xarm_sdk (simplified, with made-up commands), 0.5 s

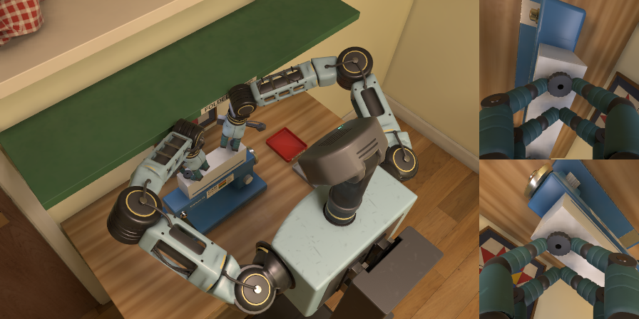R 516 -77 276, 21 6 -98, -68 72 -10, 21, tips 18 -19 131, 19 18 131, -19 7 127, -19 -5 127. L 507 76 274, 17 -8 -98, 96 25 14, 22, tips 19 20 131, 19 -18 130, -19 -6 126, -19 6 126. Base. Camera -141 444 1349, 44 -38 -81, -65 -76 0
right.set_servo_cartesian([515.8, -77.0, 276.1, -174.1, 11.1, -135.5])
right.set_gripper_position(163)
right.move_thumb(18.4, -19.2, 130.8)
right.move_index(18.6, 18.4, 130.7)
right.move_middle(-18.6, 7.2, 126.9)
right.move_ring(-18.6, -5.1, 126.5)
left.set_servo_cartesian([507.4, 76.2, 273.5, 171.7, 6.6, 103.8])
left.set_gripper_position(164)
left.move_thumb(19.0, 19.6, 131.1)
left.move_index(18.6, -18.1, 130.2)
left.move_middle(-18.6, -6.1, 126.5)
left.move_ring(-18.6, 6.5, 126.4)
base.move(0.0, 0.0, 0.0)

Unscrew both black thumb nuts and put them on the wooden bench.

right.set_servo_cartesian([493.9, -74.3, 271.9, -172.3, 0.3, -58.1])
right.set_gripper_position(49)
right.move_thumb(19.0, -5.6, 126.3)
right.move_index(17.6, 0.3, 123.5)
right.move_middle(-18.6, 1.8, 123.8)
right.move_ring(-18.6, 0.3, 124.0)
left.set_servo_cartesian([521.0, 94.0, 275.6, 180.1, 13.7, 182.1])
left.set_gripper_position(54)
left.move_thumb(18.2, 5.9, 125.6)
left.move_index(18.6, 1.2, 122.6)
left.move_middle(-18.6, -1.2, 124.3)
left.move_ring(-18.6, 1.6, 124.3)
base.move(0.0, 0.1, 0.0)
